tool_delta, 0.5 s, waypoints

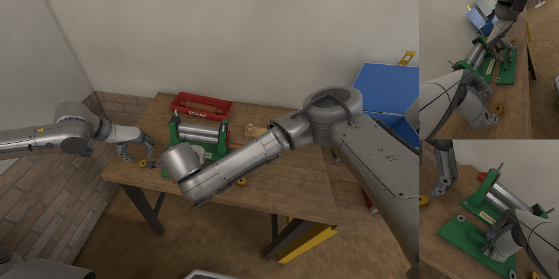R -61 554 359, 0 100 0, 19 0 98, 5, tips 17 38 134, 22 59 136, 10 60 134, -11 43 69. L -245 521 394, 1 100 0, -89 1 -46, 44, tips 14 -21 134, 25 -80 136, 7 -81 135, -11 -82 132. Base. Head 9 47. Camera 578, 0 74 67, 100 0 0

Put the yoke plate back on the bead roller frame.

R501502454500500500495t508549469i497472485m495477486r500501494 L500500500500500500499t500500500i500500500m500500500r500500500 B500500500
